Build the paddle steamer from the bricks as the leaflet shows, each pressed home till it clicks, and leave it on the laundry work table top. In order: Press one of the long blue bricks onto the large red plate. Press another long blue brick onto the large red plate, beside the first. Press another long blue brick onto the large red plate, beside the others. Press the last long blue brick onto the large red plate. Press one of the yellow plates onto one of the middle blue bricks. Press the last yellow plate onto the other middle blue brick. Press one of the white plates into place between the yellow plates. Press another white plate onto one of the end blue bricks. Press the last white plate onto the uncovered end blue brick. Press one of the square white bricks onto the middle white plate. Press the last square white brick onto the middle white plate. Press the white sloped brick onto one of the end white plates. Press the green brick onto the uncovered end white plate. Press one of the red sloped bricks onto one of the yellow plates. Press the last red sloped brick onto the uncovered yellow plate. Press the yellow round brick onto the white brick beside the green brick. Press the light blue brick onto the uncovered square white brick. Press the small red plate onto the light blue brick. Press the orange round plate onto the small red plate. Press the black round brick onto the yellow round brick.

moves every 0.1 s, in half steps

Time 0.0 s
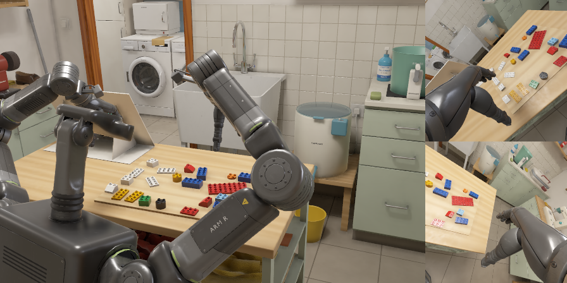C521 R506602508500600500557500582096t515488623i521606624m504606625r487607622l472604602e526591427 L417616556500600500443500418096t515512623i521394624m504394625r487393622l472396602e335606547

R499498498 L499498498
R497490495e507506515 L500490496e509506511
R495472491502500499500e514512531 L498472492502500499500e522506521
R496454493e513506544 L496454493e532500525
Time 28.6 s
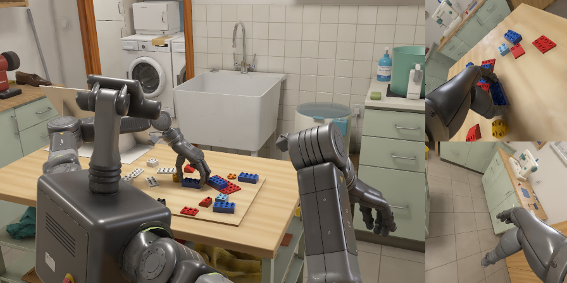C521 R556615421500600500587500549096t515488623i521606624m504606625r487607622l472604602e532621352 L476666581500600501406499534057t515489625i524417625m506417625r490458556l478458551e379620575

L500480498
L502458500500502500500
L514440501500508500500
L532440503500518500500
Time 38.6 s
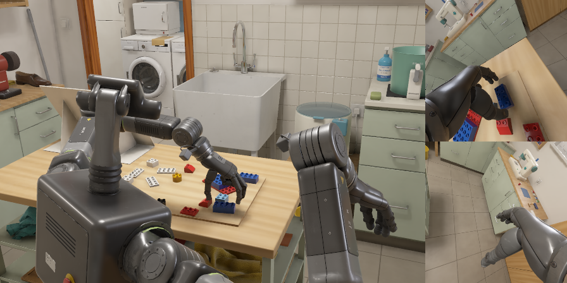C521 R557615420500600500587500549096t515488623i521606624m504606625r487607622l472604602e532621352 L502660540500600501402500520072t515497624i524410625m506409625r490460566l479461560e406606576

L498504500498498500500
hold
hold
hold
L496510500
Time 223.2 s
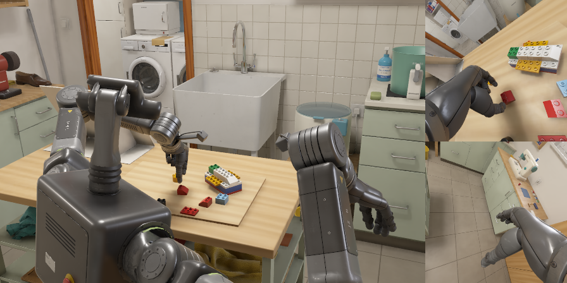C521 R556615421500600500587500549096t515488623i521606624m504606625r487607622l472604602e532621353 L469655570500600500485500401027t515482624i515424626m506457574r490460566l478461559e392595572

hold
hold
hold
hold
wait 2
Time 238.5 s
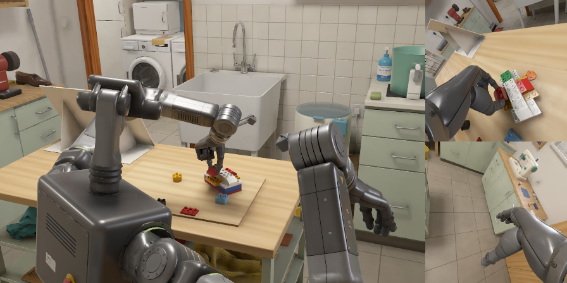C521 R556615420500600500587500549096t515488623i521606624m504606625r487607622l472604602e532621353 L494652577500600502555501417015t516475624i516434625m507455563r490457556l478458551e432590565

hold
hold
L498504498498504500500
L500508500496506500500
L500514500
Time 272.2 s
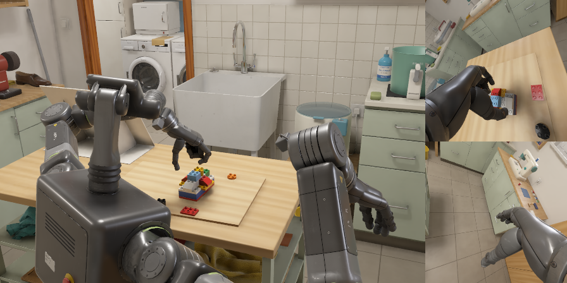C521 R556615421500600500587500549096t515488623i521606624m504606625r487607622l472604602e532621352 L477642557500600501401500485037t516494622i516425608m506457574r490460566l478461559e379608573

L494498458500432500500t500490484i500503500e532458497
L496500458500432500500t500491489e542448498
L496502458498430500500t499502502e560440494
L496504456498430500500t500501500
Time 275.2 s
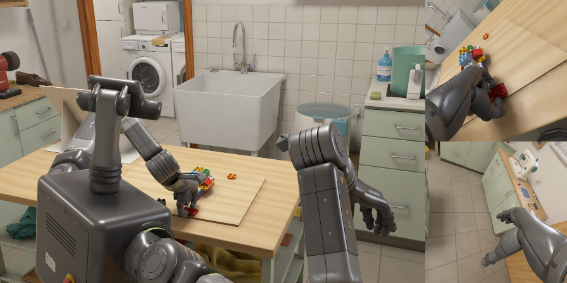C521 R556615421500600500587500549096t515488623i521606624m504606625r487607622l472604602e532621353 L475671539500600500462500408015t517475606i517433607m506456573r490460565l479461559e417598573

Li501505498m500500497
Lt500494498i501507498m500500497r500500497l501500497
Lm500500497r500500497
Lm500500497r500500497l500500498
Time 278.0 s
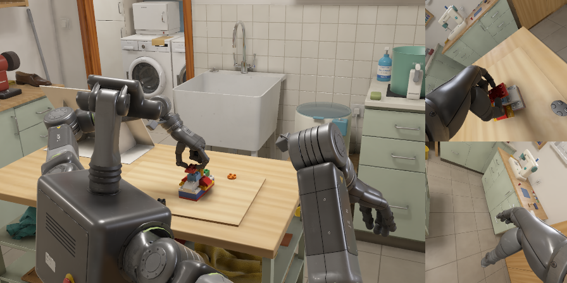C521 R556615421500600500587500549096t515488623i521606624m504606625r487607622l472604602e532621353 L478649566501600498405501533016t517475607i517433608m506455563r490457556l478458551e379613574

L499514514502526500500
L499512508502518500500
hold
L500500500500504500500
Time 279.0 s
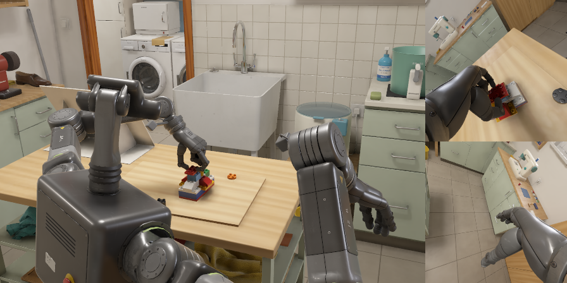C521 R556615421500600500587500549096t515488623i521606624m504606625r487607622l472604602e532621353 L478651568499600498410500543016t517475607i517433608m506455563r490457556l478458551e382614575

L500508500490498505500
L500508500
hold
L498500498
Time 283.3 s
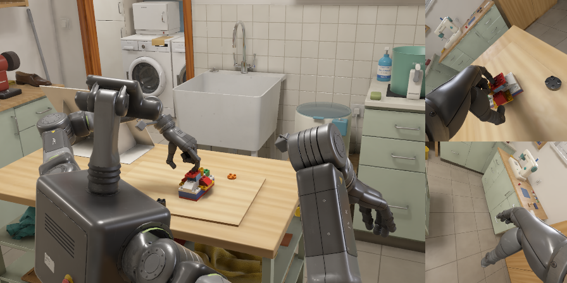C521 R556615420500600501587500549096t515488623i521606624m504606625r487607622l472604602e532621353 L471651573503600500409503542037t515490614i515418615m506457574r490459566l478461560e374617573

L496498500i500496503
L498492500t500497496i500500497
L500482498t502491493i501508491
L504468500t502489494i501511491
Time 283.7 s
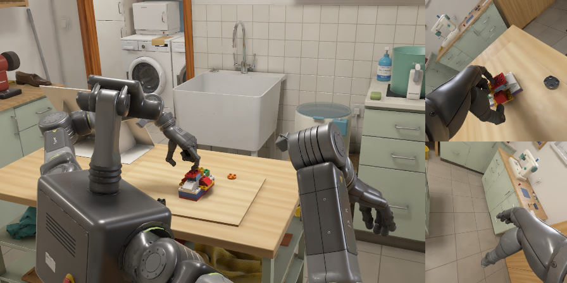C521 R556615421500600500587500549096t515488623i521606624m504606625r487607622l472604602e532621353 L470650573500600500409500542035t515488611i515417615m506457574r490459566l478461560e375616573

L519462512t500499500i500500501
L543464526t500497498i500502498m500500498r500500498l500500498
L568478539t500497499i500501498m500499500r500501500l501500500e574472515
L590492551t501498498i501501497r500500501e594474515
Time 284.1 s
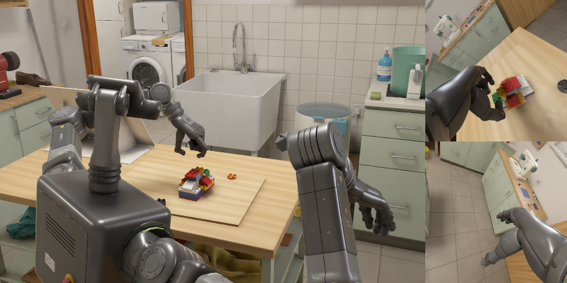C521 R556615421500600500587500549096t515488623i521606624m504606625r487607622l472604602e532621352 L479642578500600500409500542023t516480607i516425608m506457573r490460565l479461559e385611575

L596502559t501499499i501503499r500500501l500500501e606480511
L596510559e611492507
L592524555502502498500t500498499i501505498m500500498r500500497l500500498e607504501
L583542550t499502500i499500500m500501501r499500500l500501500e600512496
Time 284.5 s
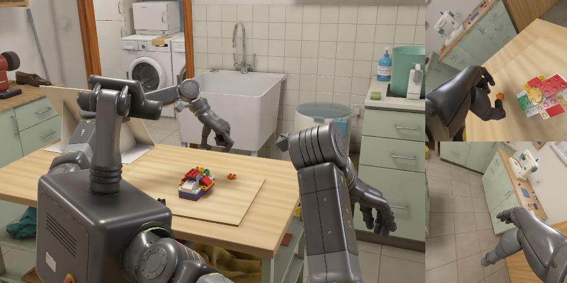C521 R557615421500600500587500549096t515488623i521606624m504606625r487607622l472604602e532621353 L500645590499600500410499543021t517478606i517429607m506456573r490460565l479461559e408609577

L560560538t500499500i500502500m500501500r499500500l501500500
L539570524t500500501i499499501m500500501r500500501l500500501
L518564514
L507552505500500498500
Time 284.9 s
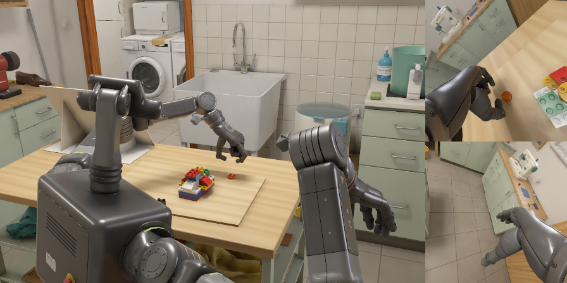C521 R557615421500600500587500549096t515488623i521606624m504606625r487607622l472604602e532621352 L510658596499600500410499543020t517478606i517429607m506456574r490460566l478461559e420615576

L500534502
L498522500
L498510500
hold
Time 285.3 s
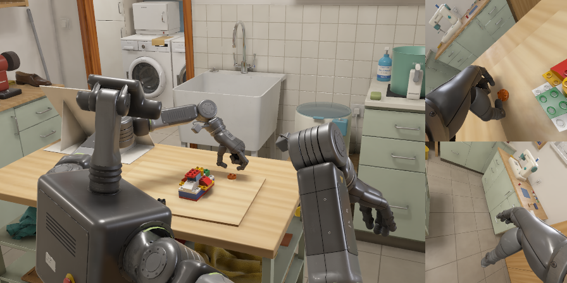C521 R556615421500600500587500549096t515488623i521606624m504606625r487607622l472604602e532621352 L510664596500600500410500543021t517478607i517428608m506456574r490460566l478461559e420618577

hold
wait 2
L496514500
L496530500
L496534500
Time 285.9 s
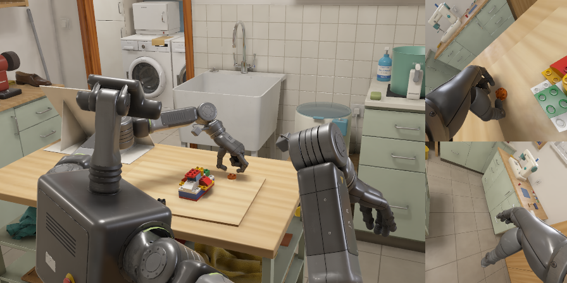C521 R556615421500600500587500549096t515488623i521606624m504606625r487607622l472604602e532621352 L510667596500600500410500543021t517478607i517428608m506456574r490460566l478461559e420620577

L498526500e500504500
L498514498
L500504498502500500500t500497500i500503500
Lt501495500i501505500
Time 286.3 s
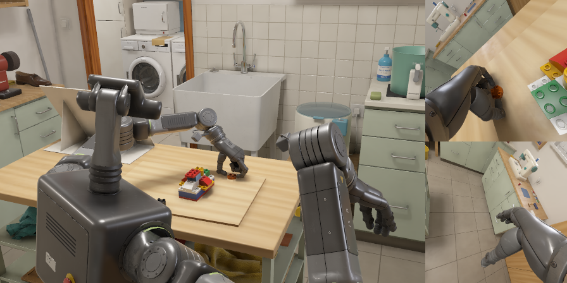C521 R556615421500600500587500549096t515488623i521606624m504606625r487607622l472604602e532621352 L510671596500600500410500543020t517478607i517429608m506456574r490460566l478461559e420620577

Li501505500
Li501505500
Lt500502500i500501500
Lt500499499i500503499m500500499r500500499l501500499
Lt500498498i500503498m500500497r500500497l501500497
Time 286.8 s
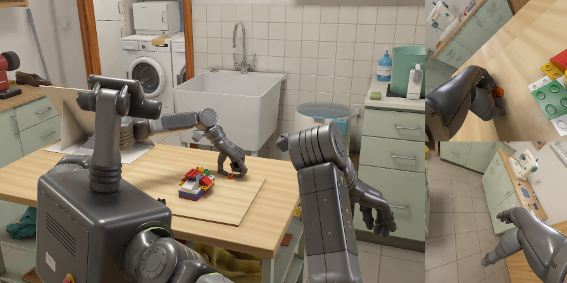C521 R556615421500600500587500549096t515488623i521606624m504606625r487607622l472604602e532621352 L510671596500600501410500543015t517476607i517433608m506456574r490460565l479461559e420620577

Lt500496499i501504499
Lt500496499i501505499m500500497r500500497l500500497
Lt500495499m500500497r500500497
Lt500495498i501506498m500500497l500499498
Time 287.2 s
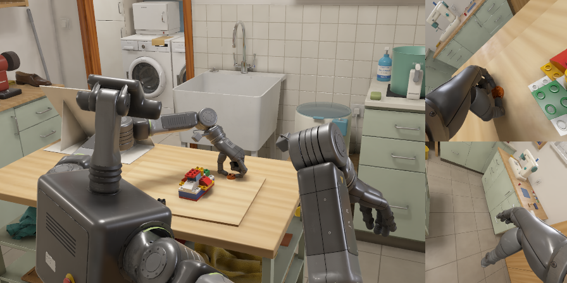C521 R556615421500600500587500549096t515488623i521606624m504606625r487607622l472604602e532621352 L510671596500600500410500543015t517475607i518433608m506456569r490460561l479461555e420620577

L496496498t500494497i501507497m500500497r500499497l501499498
L496478498
L498452500m500500497r500499497l500499498
L496424496
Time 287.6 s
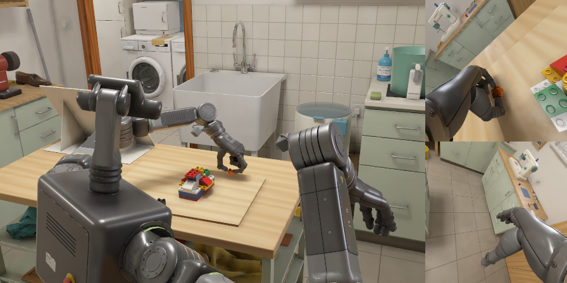C521 R556615421500600500587500549096t515488623i521606624m504606625r487607622l472604602e532621352 L510667596500600501410500543015t517474607i517433608m506456566r490459558l479459553e419618577

L489410489m500500497l500499498
L467404473m500499498r499499499
L443414452e430458501
L419438434e402468502
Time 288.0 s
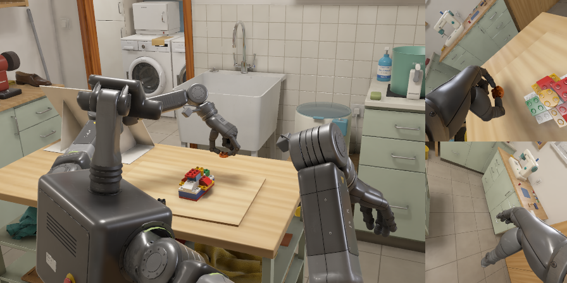C521 R557615421500600500587500549096t515488623i521606624m504606625r487607622l472604602e532621352 L504648591500600501410500543015t517474607i517433608m506455563r490458557l479458551e411610577

L406468423r500499499e389490499
L410490425e399508498
L423500433e415510491
L440514448
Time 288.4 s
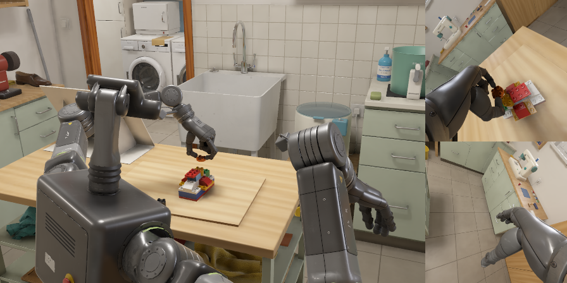C521 R556615421500600500587500549096t515488623i521606624m504606625r487607622l472604602e532621352 L484645574501600501410500543015t517474607i517433608m506455563r490458556l479458551e390610576

L456520462
L474522479
L489518491
hold
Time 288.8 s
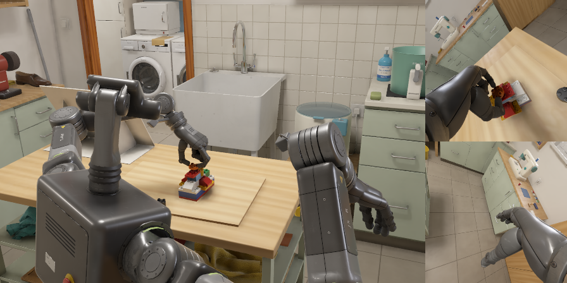C521 R556615421500600500587500549096t515488623i521606624m504606625r487607622l472604602e532621353 L479649570500600501410500543015t517474607i517433608m506455563r490458556l479458551e383613575

L498502500
hold
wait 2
L500502500498502498500
L500506500
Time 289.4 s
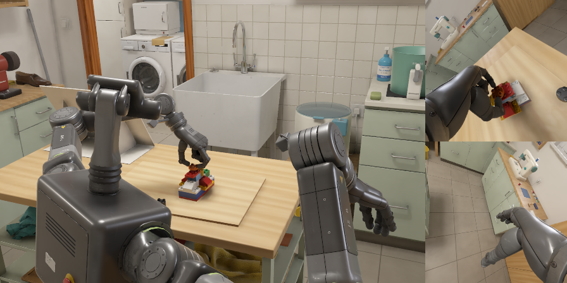C521 R556615421500600500587500549096t515488623i521606624m504606625r487607622l472604602e532621353 L479649570501600500410501543015t517474607i517433608m506455563r490458556l479458551e383613575

L498508500498502498500
L498508498
L498506498
hold
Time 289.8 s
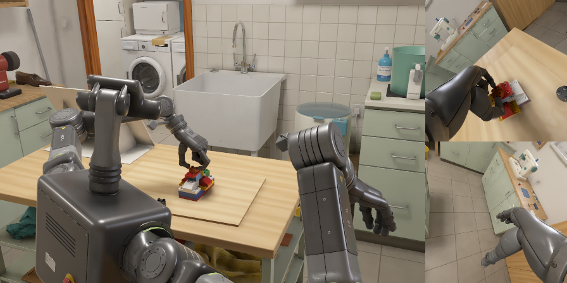C521 R556615421500600500587500549096t515488623i521606624m504606625r487607622l472604602e532621353 L479651570501600499410502544015t517474607i517433608m506455563r490458556l479458551e382614575

hold
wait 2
L500502500
Lt500496498i501506498
L498500500t500499499i500502499
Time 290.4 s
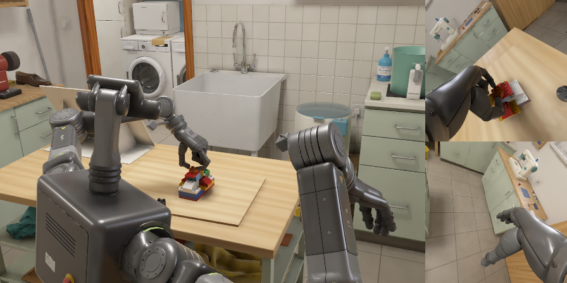C521 R556615421500600500587500549096t515488623i521606624m504606625r487607622l472604602e532621353 L479651570501600499410502544015t518474607i517433608m506455563r490458556l479458551e382614575

L498496500t500501500i500499500
L498490500t500502500
L500484500t500503500i500498500
L500480498t499506500i499494500m500501504r500502502l500501502
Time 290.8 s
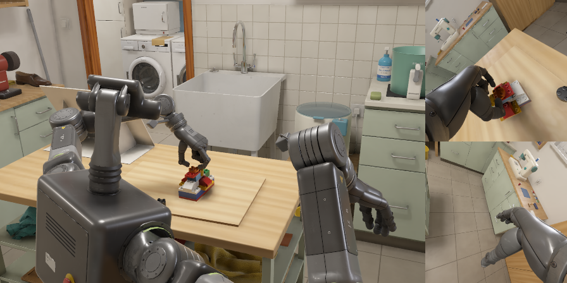C521 R556615421500600500587500549096t515488623i521606624m504606625r487607622l472604602e532621353 L479649570501600499410502544018t517477606i517431608m506455563r490458556l478459551e383614575

L496478500t498510502i498489501m500500506r500502506l500502505
L482482506502498502500t497511507i498487507m500500506l500501504
L467488511t499507506m500500506
L459494514t499503504m500501505r500500502l500500502
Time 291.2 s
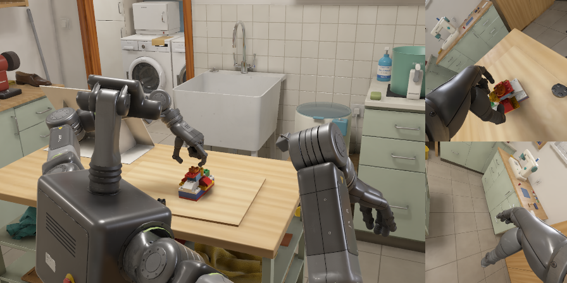C521 R556615421500600500587500549096t515488623i521606624m504606625r487607622l472604602e532621353 L476646571500600500410500544036t515488612i515418614m506456571r490460562l478460556e380613574

L459500514t499502502i500499501r500500502
L475502509t500501501r500500502
Lr500500502l501500502
Lr500500502
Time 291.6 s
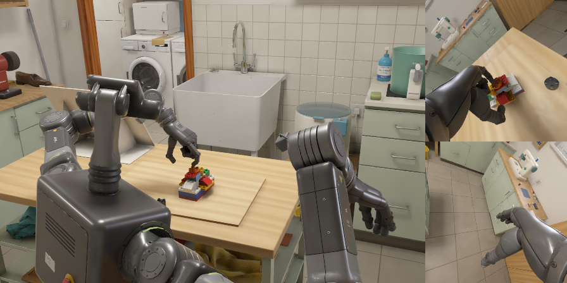C521 R556615421500600500587500549096t515488623i521606624m504606625r487607622l472604602e532621353 L471647573501600500410501544038t515489614i515417615m506457574r490460565l478460558e376615573

Lr500500502
Ll500501501
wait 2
L498506500
L498518500
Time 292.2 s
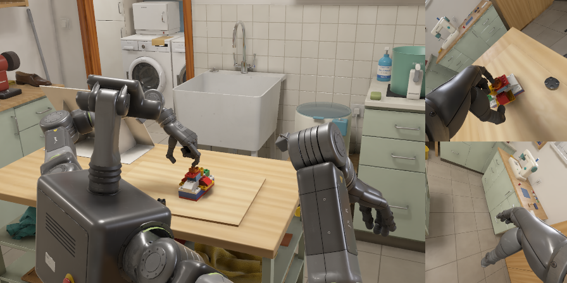C521 R556615421500600500587500549096t515488623i521606624m504606625r487607622l472604602e532621353 L471647573500600500410500544038t515489614i515417615m506457574r490460566l478461560e376615573

L498526500
L500528500
L498528500
hold
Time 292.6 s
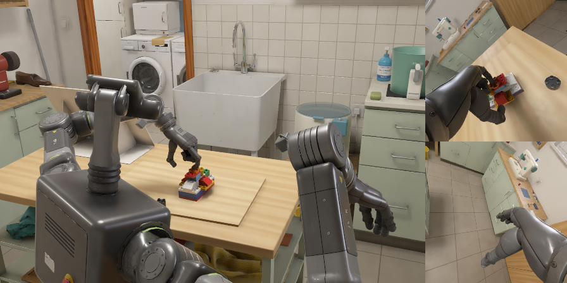C521 R556615420500600501587500549096t515488623i521606624m504606625r487607622l472604602e532621352 L471650573503600500410502543037t515489614i515418613m506457574r490460566l478461560e375617573

L496524502
Li501498503
L496524502
Li501498504
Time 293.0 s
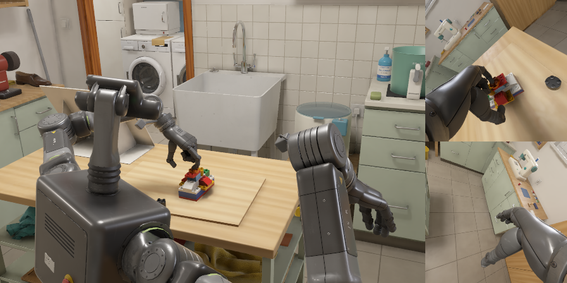C521 R556615420500600501587500549096t515488623i521606624m504606625r487607622l472604602e532621352 L471650573504600500410504543037t515490614i515418613m506457574r490460566l478461560e375617573

Li501497505
hold
hold
L498514500
L498504500i500496504
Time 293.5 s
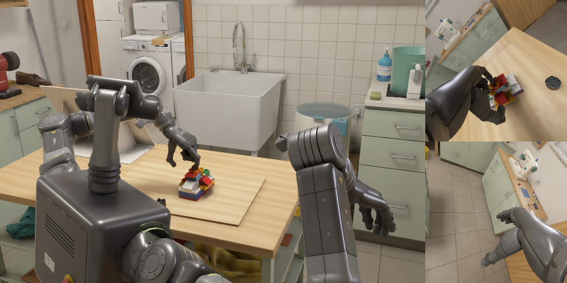C521 R556615420500600500587500549096t515488623i521606624m504606625r487607622l472604602e532621353 L471650573503600499410503543037t515490614i515418615m506457574r490460566l478461560e375617573

L498498500
L498492500
L500486498i500496501
L500480498i500498500
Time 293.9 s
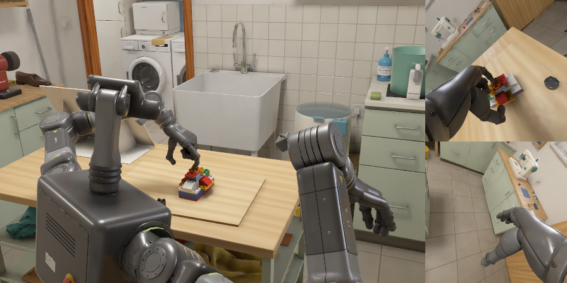C521 R556615421500600500587500549096t515488623i521606624m504606625r487607622l472604602e532621353 L471647573501600500410501544039t515489614i515414618m506457574r490460566l478461560e376616573

L500472500i500502498
L500468500
L500472500i500502498
L498478500
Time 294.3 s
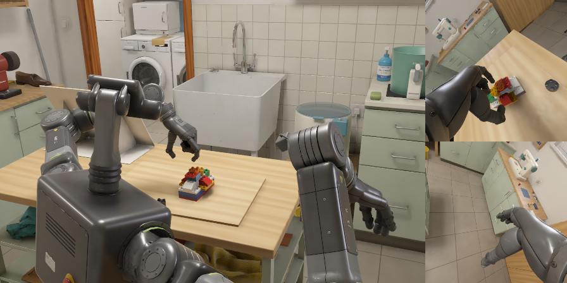C521 R556615421500600500587500549096t515488623i521606624m504606625r487607622l472604602e532621353 L471642573500600500410500544038t515489614i515417615m506457574r490460566l478461560e377615573

L498488500
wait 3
Lt500502502i499497503
Lt501508507i499490508
Lt500515509i500483508
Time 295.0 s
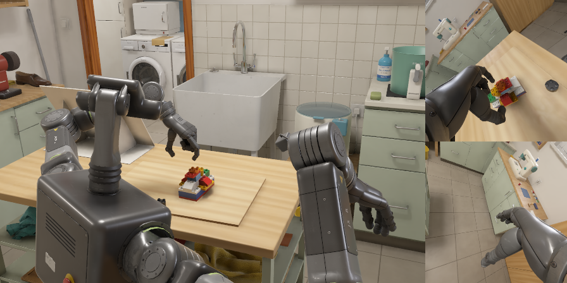C521 R556615421500600500587500549096t515488623i521606624m504606625r487607622l472604602e532621353 L471641573500600500410500544041t515491616i515414618m506457574r490460566l478461560e377614573

Lt499517506i501483504
Lt499513502i501491501
Lt501506500i501497500
Lt500503500
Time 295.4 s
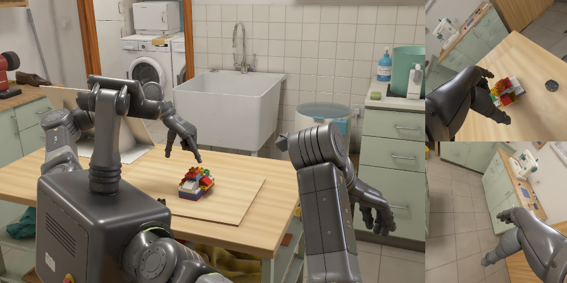C521 R556615421500600500587500549096t515488623i521606624m504606625r487607622l472604602e532621353 L471641573500600500410500544070t515511623i515394624m506457574r490460566l478461560e377614573

hold
L498498498t500493501i500502501
L493496489t500488501i499508501
L486494479500502500500t500486501i499511501
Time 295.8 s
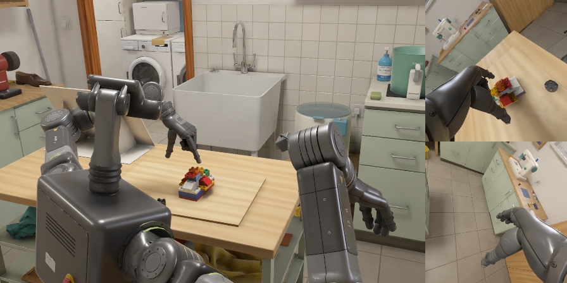C521 R556615421500600500587500549096t515488623i521606624m504606625r487607622l472604602e532621353 L470641572500600500410500544064t515506624i515398625m506457574r490460566l478461560e377614573

L476496466i500512501
L470498457i500513500
L463498448500502500500i500512500
L460500442t500498498i500511500
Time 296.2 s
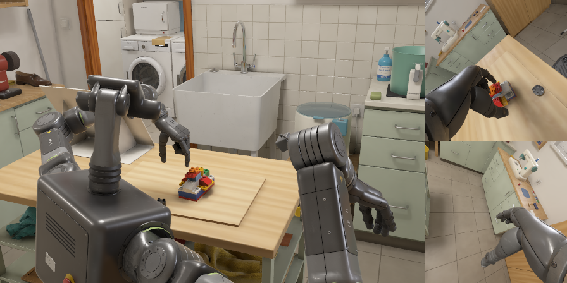C521 R556615421500600500587500549096t515488623i521606624m504606625r487607622l472604602e532621353 L464640564500600500411500545045t515496625i515416625m506457574r490460566l478461560e371616571

L460510440500504500500t500492499i500505500
L462520442t500489500i500505500
L467538451t500488500i500505500
L474552462498502502500t500497500i500506499
